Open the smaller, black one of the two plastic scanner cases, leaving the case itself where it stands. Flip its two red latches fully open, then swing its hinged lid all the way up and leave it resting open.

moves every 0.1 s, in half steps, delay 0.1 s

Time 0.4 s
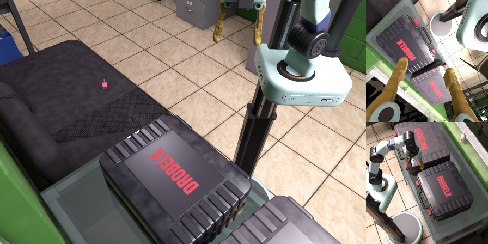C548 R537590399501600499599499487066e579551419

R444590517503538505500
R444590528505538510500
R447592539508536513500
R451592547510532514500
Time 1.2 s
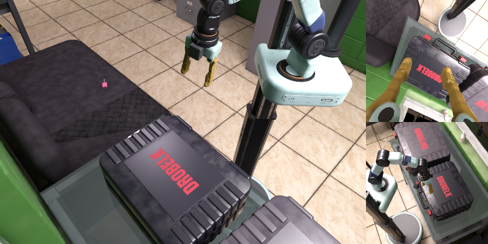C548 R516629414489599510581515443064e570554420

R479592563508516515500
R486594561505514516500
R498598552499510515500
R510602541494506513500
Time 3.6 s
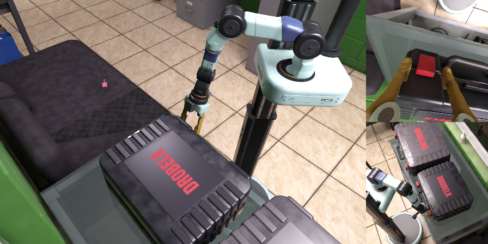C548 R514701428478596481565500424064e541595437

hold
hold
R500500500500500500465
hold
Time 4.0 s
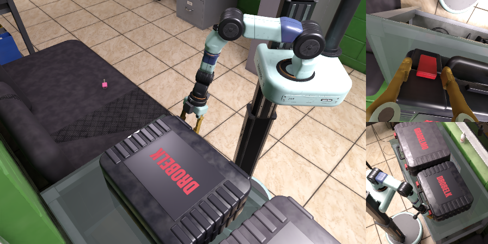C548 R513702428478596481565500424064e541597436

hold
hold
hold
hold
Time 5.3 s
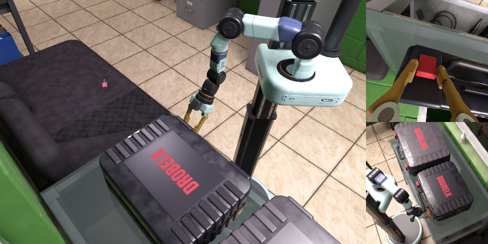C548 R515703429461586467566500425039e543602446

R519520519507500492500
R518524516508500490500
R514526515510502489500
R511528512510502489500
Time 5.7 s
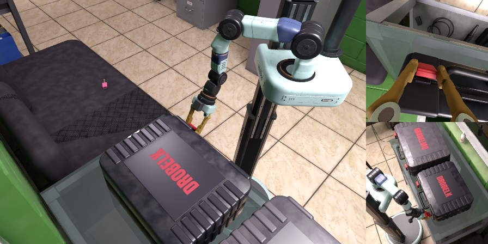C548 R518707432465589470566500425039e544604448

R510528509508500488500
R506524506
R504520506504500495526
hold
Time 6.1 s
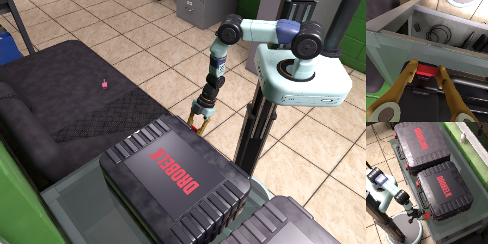C548 R519712433470591473566500424039e544607447

hold
hold
hold
hold
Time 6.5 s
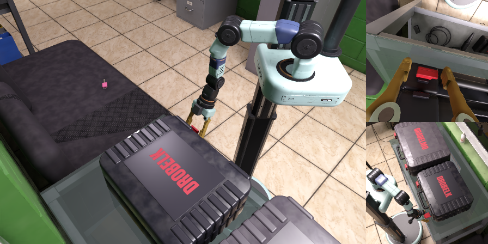C548 R520713434471592474565500424066e544608446

hold
hold
hold
hold
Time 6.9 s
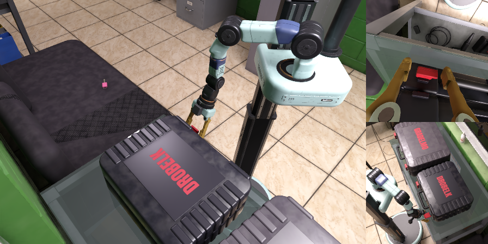C548 R520713434471592475565500424066e544608446

R495464496
R493428489497500501500
R502412473494500498500
R515412454492500497500
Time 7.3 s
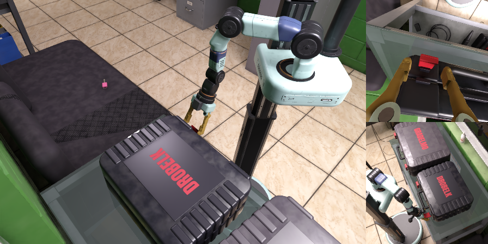C548 R519703432470592474565499424066e543600446

R530422436493500496500
R540436423493500496500
R549454415494500494500
R557468411497500491500
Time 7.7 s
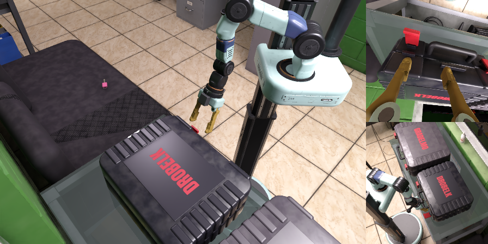C548 R526687419473592470565495424066e544584437

R565482412501498490500
R572494416505498491500
R576508422509498490500
R579520427513498492500
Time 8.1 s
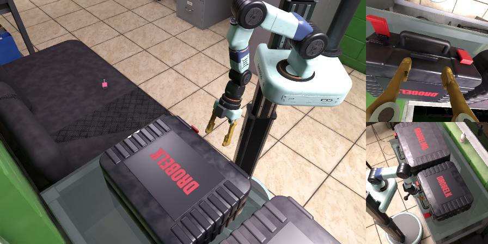C548 R540684401479594474565493424066e547578418

R577528433515498494500
R573532438511498497500
R559530448506498500500
R545524460504500501500
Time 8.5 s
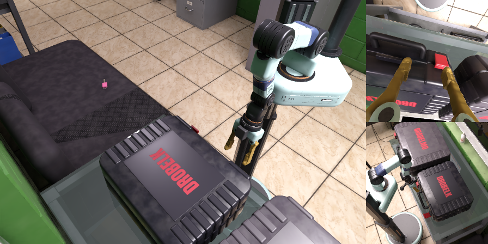C548 R555690387482597483565499424066e557582392

R524514478
hold
hold
R500500500
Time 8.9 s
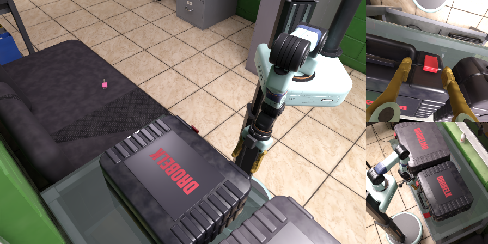C548 R560693383481597485565501424066e565585384

hold
R501502496
R499512483503498497500
R499524472504498493500
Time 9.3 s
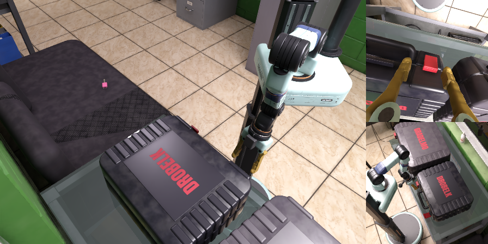C548 R560693383482597485565500424066e565586384

R494532475504500493500
R489536482
R489532488501500498500
R492524493
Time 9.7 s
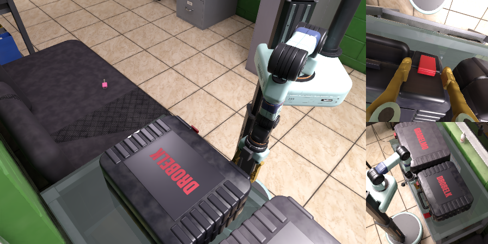C548 R558700378485598487565500424066e565591382

R496512499
hold
R500500500
R500500500500500500463
R500500500
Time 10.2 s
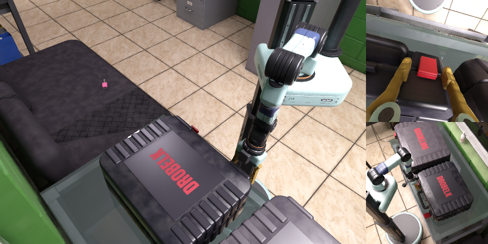C548 R557703377486598487565500424066e564594382

hold
hold
hold
hold
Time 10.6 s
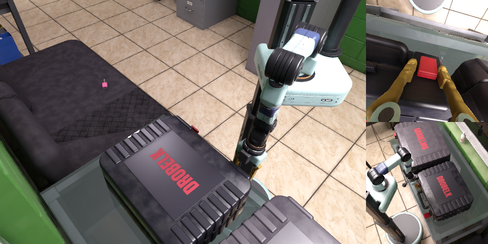C548 R557703377486598487566500424039e564594382

hold
hold
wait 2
R500502500492500510500
R501506503483500520500
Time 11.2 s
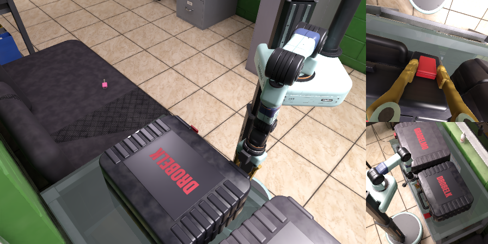C548 R557703377486598487566500424039e564594382

R505506504480500523500
R506508506483500520500
R510508509490500511500
R515510513
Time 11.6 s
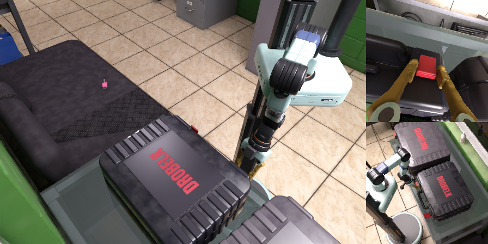C548 R558703378470592474566500424039e568600379

R518516516506500496500
R520520517509500492500
R518526516510500489500
R516528514511500487500
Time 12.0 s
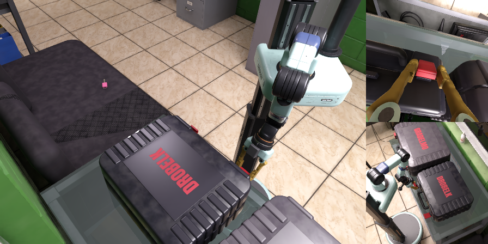C548 R561705380470592474566500425039e570604378

R511530510510500489500
R508528507508500490500
R505524504
R503520503504500495527
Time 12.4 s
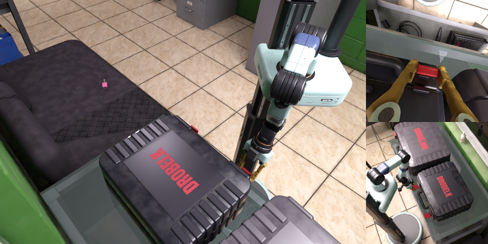C548 R563710382476595479566500425039e569607378

R503514503
hold
hold
hold
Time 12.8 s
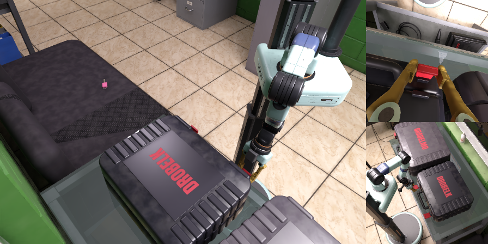C548 R564712383477595480566500425041e568608379

hold
hold
hold
R492464493501504504500
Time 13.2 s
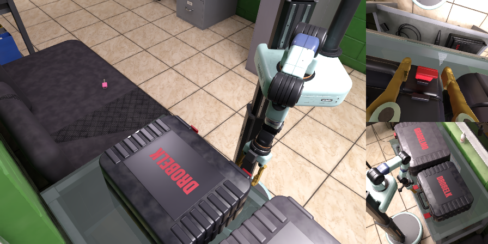C548 R564713383478596481566500425067e568608379

R484432491501508509500
R482434503501514517500
R484456518502518526460
R481476525502518532460
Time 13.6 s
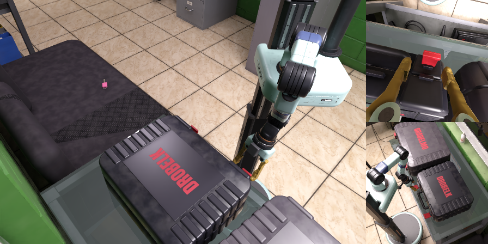C548 R561701383469593483560506420067e571599377

R478490529503518535460
R475498530503516535500
R475500530501512536500
R473498531501510536460
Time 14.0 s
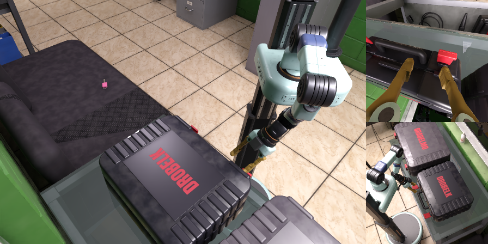C548 R556699389445583490546520414045e583603373

R472496533499510535468
R470498532499508535500
R469500530497506535500
R468504525497506528500
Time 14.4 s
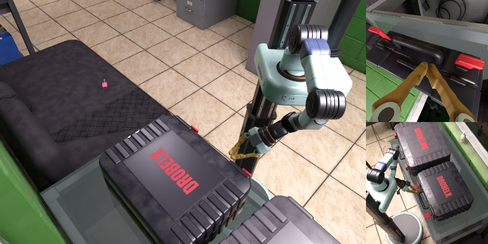C548 R550699395425566493534530411000e593615373

R470508522498506520500
R481506513
hold
hold
